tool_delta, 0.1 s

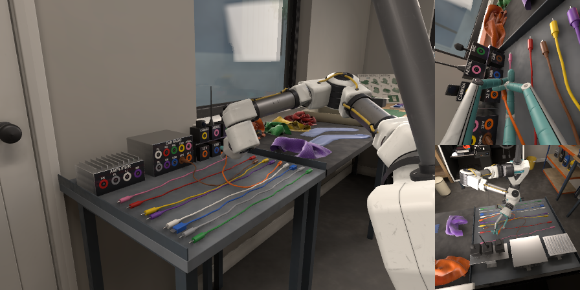R 42 316 1060, -9 41 91, -1 91 -41, 29, tips 0 7 196, -30 -16 184, 22 -3 191. Base. Camera 357, 0 26 97, 100 0 0

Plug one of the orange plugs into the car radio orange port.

R527494512497519511485t500502499i516508509m493494502 B500500500
